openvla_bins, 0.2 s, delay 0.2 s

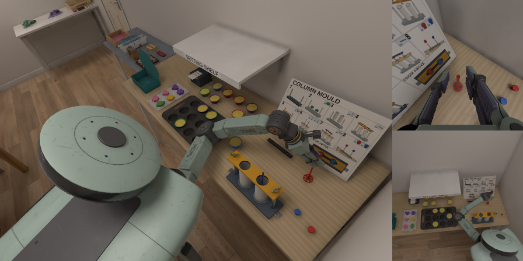R 471 108 855, 75 55 37, -25 75 -61, 36. Base. Camera 1764, -18 -66 -73

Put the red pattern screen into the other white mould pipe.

128 128 128 128 128 128 0 128 128 128
